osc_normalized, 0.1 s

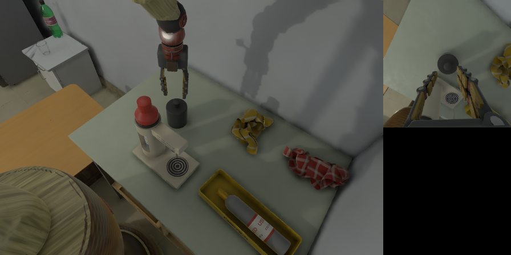R 612 140 188, -1 0 -100, 69 -73 -1, 56. Camera 219 -325 801, 42 40 -81, 71 -71 2

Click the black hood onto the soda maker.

[0.006, 0.000, -0.007, 0.000, 0.000, 0.000, 0.16]
